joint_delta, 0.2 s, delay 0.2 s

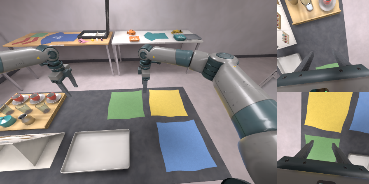R joints 88 20 -91 82 -92 87 -28, 678 -72 177, 0 0 -100, -100 0 0, 82. L joints 101 54 -109 87 -83 80 -63, 650 419 196, 0 0 -100, 100 -8 0, 82. Torso joints 804. Base. Camera 138 -3 680, 70 -4 -72, -5 -100 0

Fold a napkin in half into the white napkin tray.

R491496496496493492495490 L488480501510496488536490 B500500500
